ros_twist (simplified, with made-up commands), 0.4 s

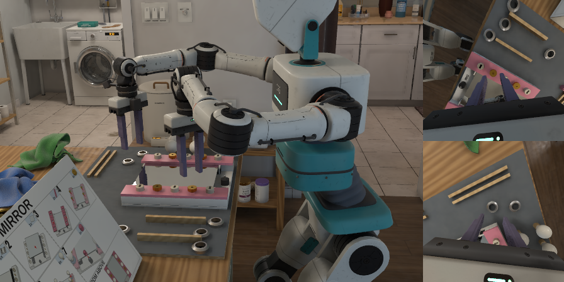R 595 -221 89, -1 1 -100, -69 -72 0, 56. L 406 88 117, 0 0 -100, 89 46 0, 38. Base. Camera 430 1302 651, -6 -94 -35, -100 7 -2

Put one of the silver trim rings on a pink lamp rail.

right_twist: {linear: {x: 0.045, y: -0.019, z: -0.056}, angular: {x: 0.00, y: 0.00, z: 0.00}}
right_gripper: {position: 0.056}
left_twist: {linear: {x: 0.000, y: 0.000, z: 0.000}, angular: {x: 0.00, y: 0.00, z: 0.00}}
left_gripper: {position: 0.038}
cmd_vel: {linear: {x: 0.000, y: 0.000}, angular: {z: 0.000}}
